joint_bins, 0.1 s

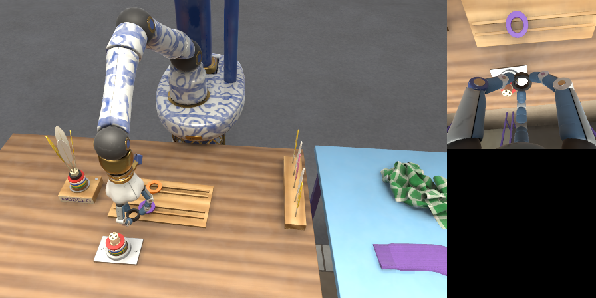R joints 19 45 20 76 -16 61 -50, 614 -71 117, 0 0 -100, 61 79 0, 31, tips 0 -23 146, 20 12 147, -21 12 146. Torso joints 571. Base. Camera 1155 207 885, -72 -5 -69, -7 100 1

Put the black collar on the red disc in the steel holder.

128 139 127 108 127 137 122 29 128 128 128 128 128 128 128 128 128 128 128 128 128
